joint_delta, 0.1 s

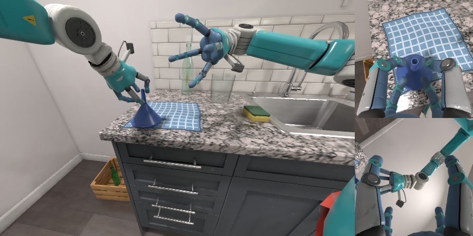R joints 18 67 -8 106 -38 68 118, 398 -267 229, 5 98 -20, 14 19 97, 126, tips 0 -73 123, 72 0 123, 0 72 123, -72 0 123. L joints 89 8 -80 62 -103 40 -27, 541 -185 110, 35 -59 -73, -35 -80 48, 40, tips 0 28 123, 26 0 123, 0 -26 123, -26 0 123. Torso joints 511. Camera 150 -55 224, 71 -53 -46, -59 -80 0

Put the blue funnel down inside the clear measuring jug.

L491465502442513489464492t500496500i495500500m500505500r505500500
